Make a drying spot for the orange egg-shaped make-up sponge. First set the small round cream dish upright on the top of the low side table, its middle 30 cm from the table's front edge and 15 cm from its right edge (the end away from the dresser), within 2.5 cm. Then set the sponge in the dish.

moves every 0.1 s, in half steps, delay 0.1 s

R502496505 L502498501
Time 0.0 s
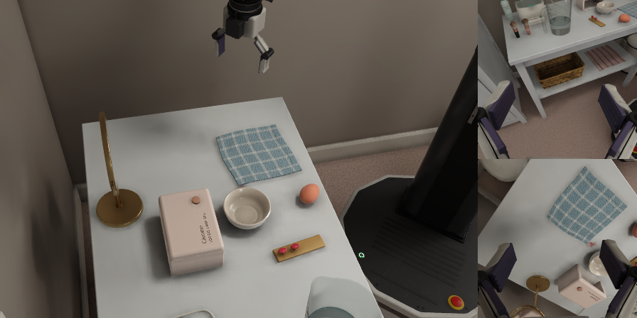C548 R510675473500600500586500449096e524580539 L683672329407535506511513599096e740577345

R502498501501494503500
R505504489504482506500
R511510476507472508500 L502500501
R514514465509466509500
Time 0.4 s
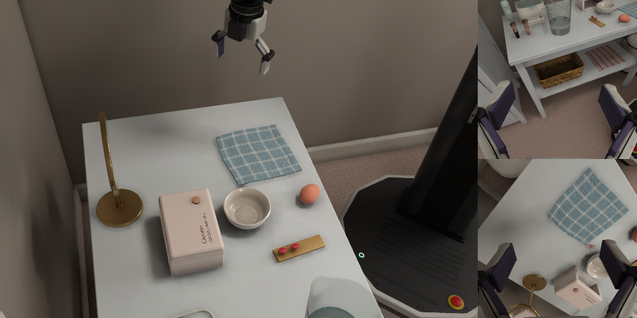C548 R511677469495600504593506462096e519564522 L683672329407535506511513599096e740576345

R512514464508464510500
R512514468507464510500
R513514471507464510500
R513516471508464510500
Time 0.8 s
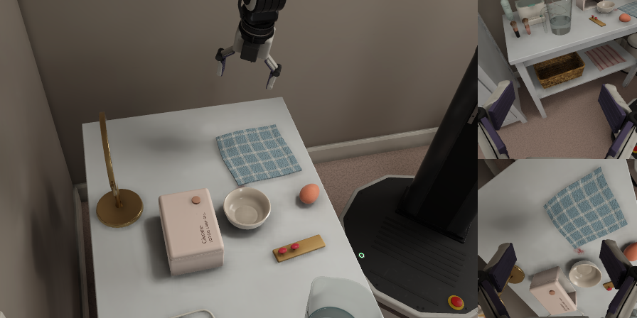C548 R513680462487599507598514486096e518556494 L683672329407535505511513599096e740576345

R512516468508464510500
R511516466508464510500
R509516465507464510500
R508516467507464510500
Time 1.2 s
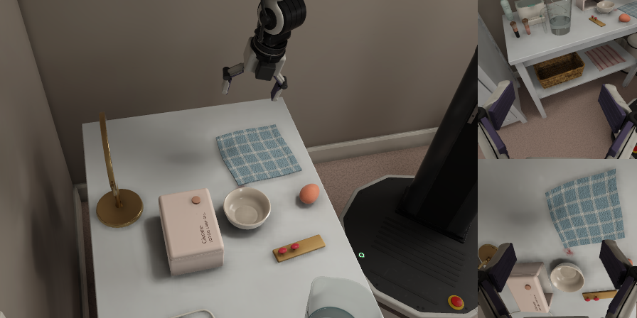C548 R515684455477597510597521514096e522556472 L683672329407535506511513599096e740576345

R509516469508464510500
R511516470508464510500
R510518467507464510500
R508518467507464510500
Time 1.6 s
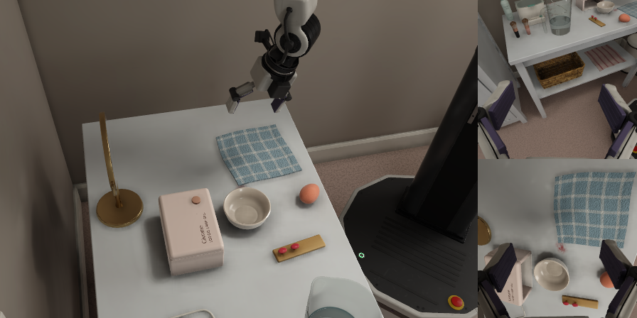C548 R517688447468594509588526540096e529560455 L683672329407535506511513599096e740576345

R508518467508464510500
R509518469508464510460
R509518469508464510460
R508520468507464510460
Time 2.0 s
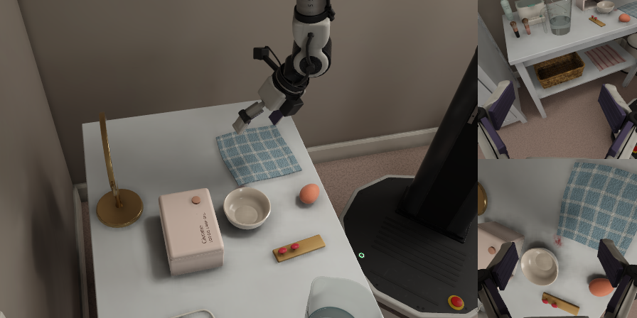C548 R519692440459591505571529564073e536565443 L683672329407535506511513599096e740576345

R508520468507464510467
R508522468508464510500
R505522469508464510500
R506524472507464510500
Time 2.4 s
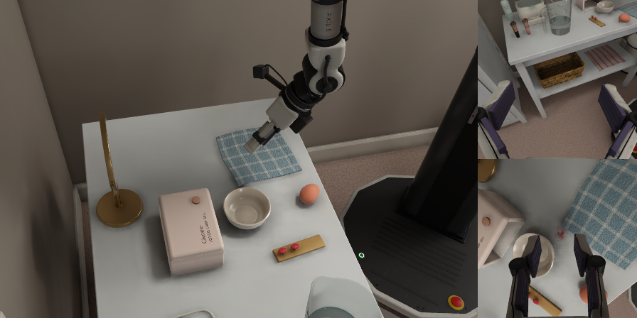C548 R521697432452587499549528582040e542571434 L683672329407535506511513599096e740576345

R503526473507464510500
R503528475508464510500
R498528479507466510500
R496528489505470509500
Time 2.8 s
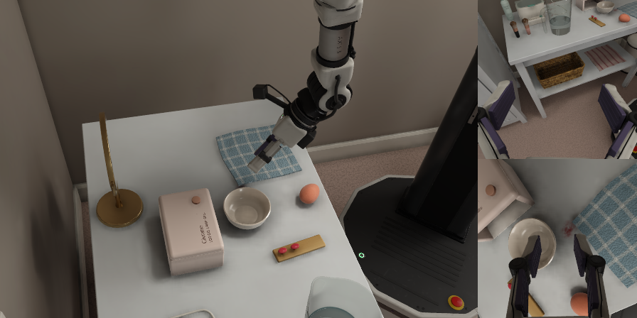C548 R521704426447584491524525594040e546579430 L683672329407535506511513599096e740576345

R494520495504478506500
R497508501
hold
hold
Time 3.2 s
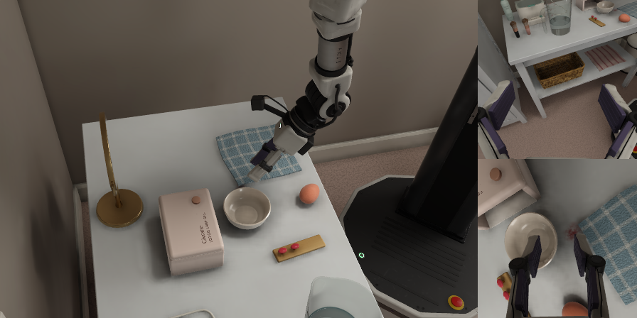C548 R521706426445583487514524596040e546583430 L683672329407535506511513599096e740576345

hold
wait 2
R498498505
hold
hold
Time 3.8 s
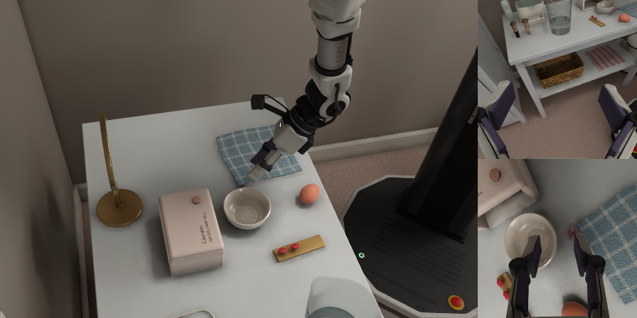C548 R520706426445583487514524596040e546583430 L683672329407535506511513599096e740576345

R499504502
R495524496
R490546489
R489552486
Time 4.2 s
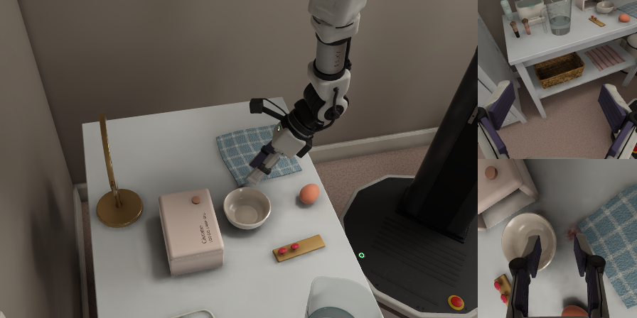C548 R519713424445583488515524596040e547588430 L683672329407535506511513599096e740576345

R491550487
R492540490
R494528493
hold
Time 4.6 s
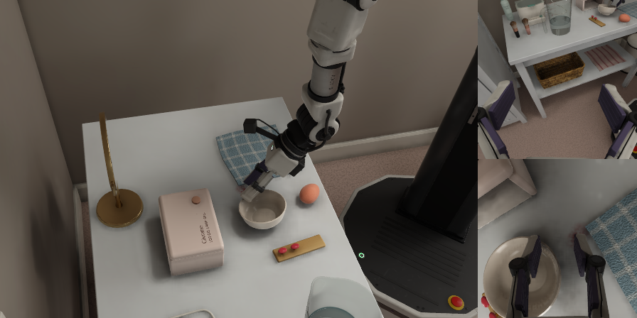C548 R517721422445583488515524596040e549597429 L683672329407535506511513599096e740576345

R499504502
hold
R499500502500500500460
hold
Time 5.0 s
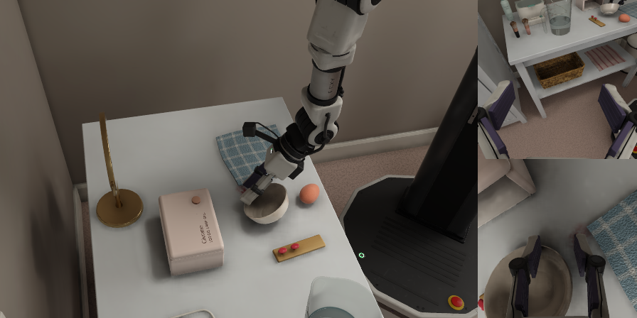C548 R517721422445583488514524596036e549597429 L683672329407535506511513599096e740576345

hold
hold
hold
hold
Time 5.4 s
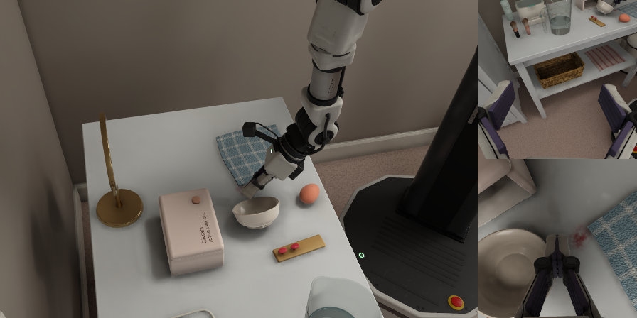C548 R517721421445583488514524596000e549597429 L683672329407535506511513599096e740576345

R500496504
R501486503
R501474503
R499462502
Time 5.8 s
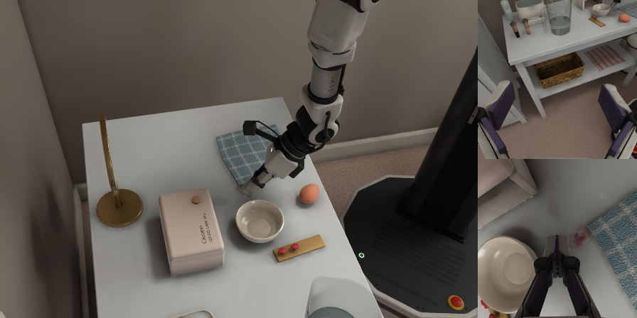C548 R518718422445583488514524596000e548595429 L683672329407535506511513599096e740576345

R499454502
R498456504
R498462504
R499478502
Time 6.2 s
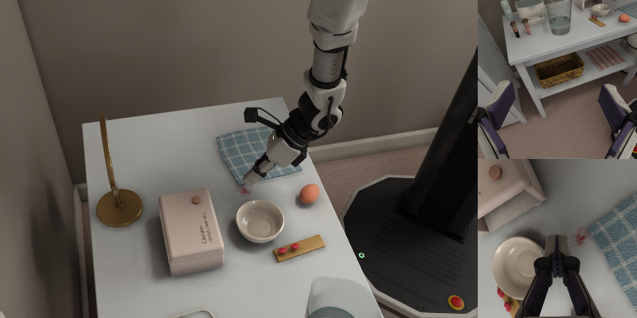C548 R517708422445583487514524596000e547586429 L683672329407535506511513599096e740576345

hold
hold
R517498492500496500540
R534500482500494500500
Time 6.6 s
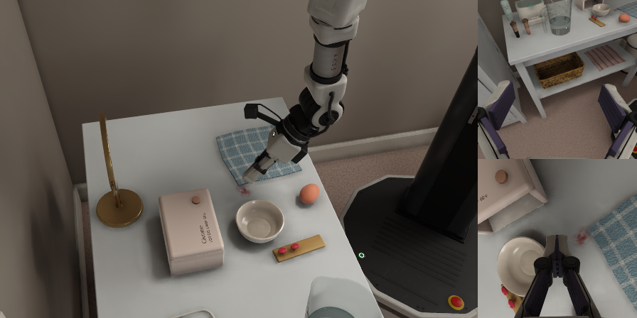C548 R518708421446583487514524596000e547585429 L683672329407535506511513599096e740576345

R537518475499492502500
R530536472499492502500
R511546476500492500500
R495546487
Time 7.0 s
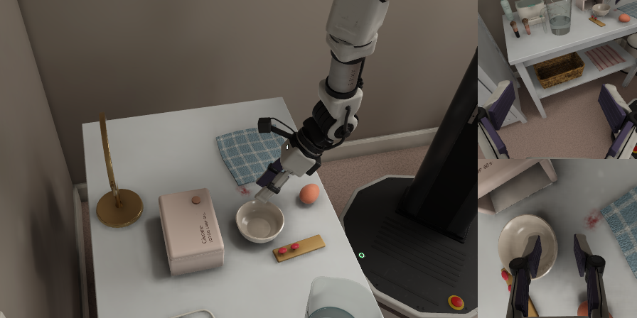C548 R524715415445582484508524597040e554591424 L683672328407535506511513599096e740576345

R491538496498496499500
R493526497498498499500
hold
R499502502
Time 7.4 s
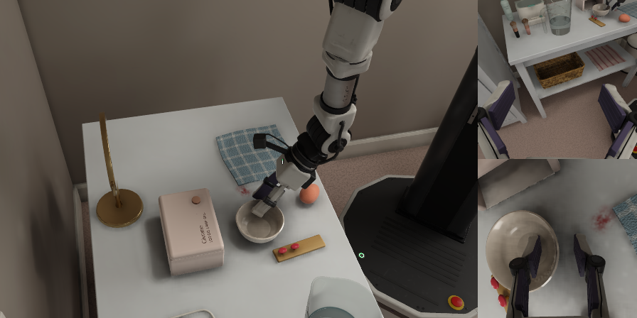C548 R523721413446583483507524597040e554597425 L683672329407535506511513599096e740576345

hold
R501500503500500500460
hold
hold
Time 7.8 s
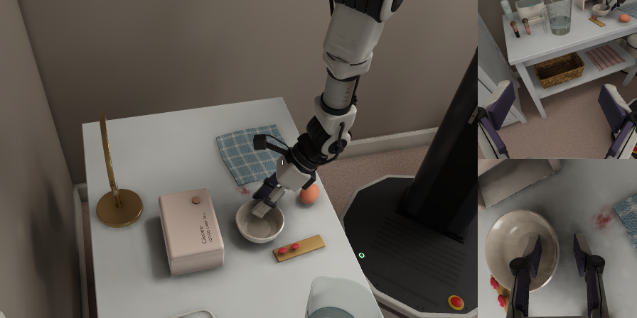C548 R523721413446583483507524597024e554598425 L683672329407535506511513599096e740576345

R498498504
hold
hold
R499496502
R499486502
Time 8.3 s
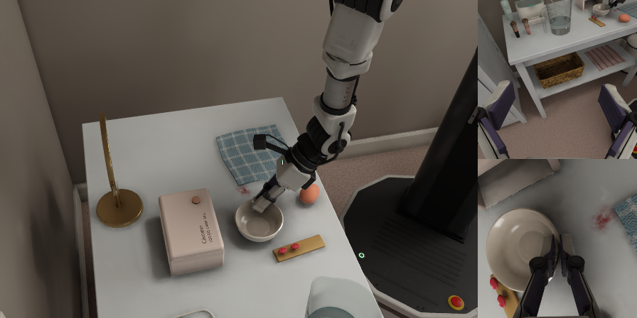C548 R523721414446583483507524597006e554597425 L683672329407535506511513599096e740576345

R499472502
R501462503
R501454503
R498456504
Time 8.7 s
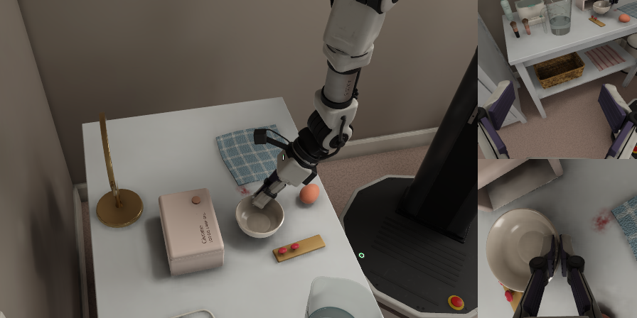C548 R523715414446583483507524597006e553590424 L683672329407535506511513599096e740576345

R498462504
R498478504
hold
R499498502
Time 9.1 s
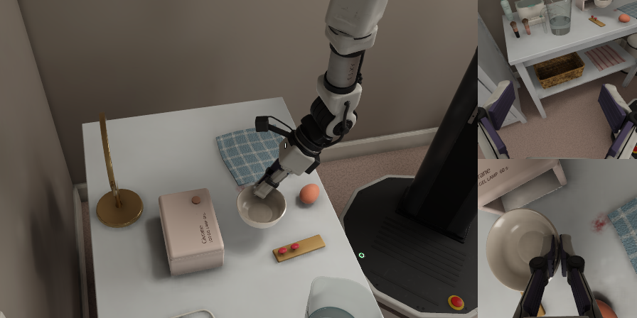C548 R523708414446583483507524597006e553585424 L683672329407535506511513599096e740576345

hold
hold
hold
R493494530498504499500
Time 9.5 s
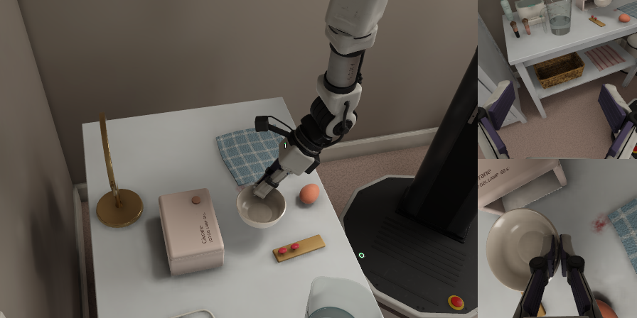C548 R523708414446583483507524597006e553585424 L683672329407535506511513599096e740576345

R485490559498510499500
R473488580498514499500
R463488588499516502500
R450492592499518502500
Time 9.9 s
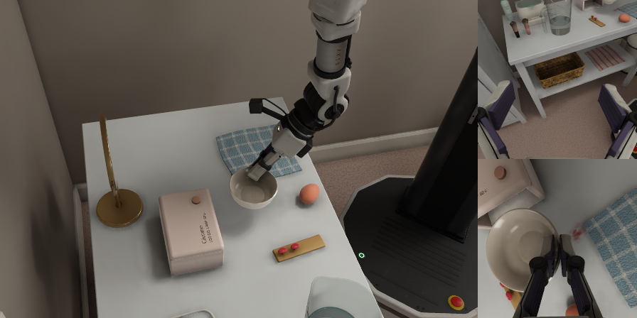C548 R516706431445583488517525595006e543583433 L683672329407535506511513599096e740576345

R440496589502518501500
R428500582502518501500
R423504573500518500500
R421506570500518500500
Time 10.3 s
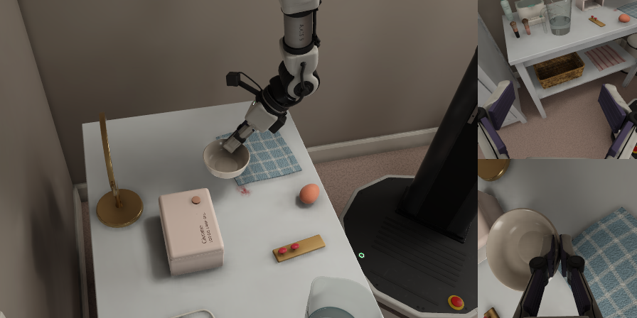C548 R503706446444583495528524593006e529583449 L683672329407535506511513599096e740576345

R421508568499518502500
R428512562499518502500
R437518553500516500500
R452528540502512501500
